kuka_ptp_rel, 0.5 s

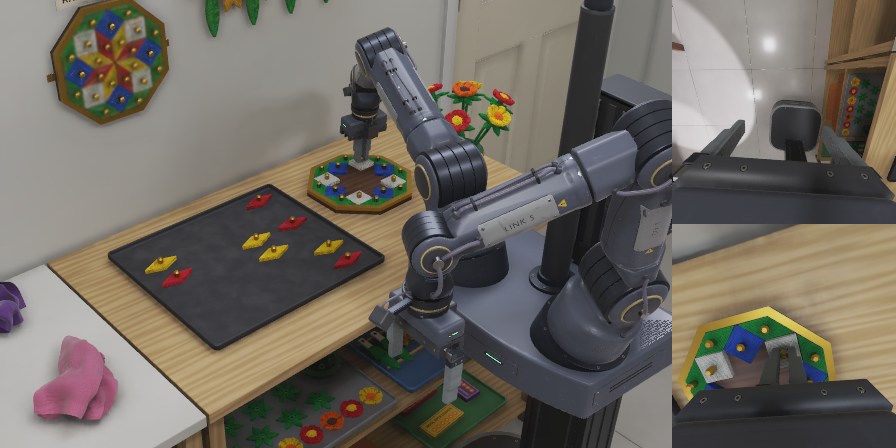R joints 107 51 -13 56 24 52 -30, -155 -752 42, -1 -9 -100, -100 7 0, 11. L joints -16 20 3 102 -22 66 29, 422 140 280, 0 0 -100, 0 -100 0, 110. Torso joints 532. Base. Camera 1109 868 1189, -49 -67 -55, -81 59 0

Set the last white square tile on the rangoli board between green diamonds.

R: PTP_REL {A1 0.02, A2 1.06, A3 0.02, A4 -0.93, A5 0.03, A6 -0.10, A7 0.17}
R: GRIP(31.2)
L: PTP_REL {A1 -0.04, A2 0.01, A3 0.01, A4 -0.02, A5 -0.01, A6 0.03, A7 0.05}
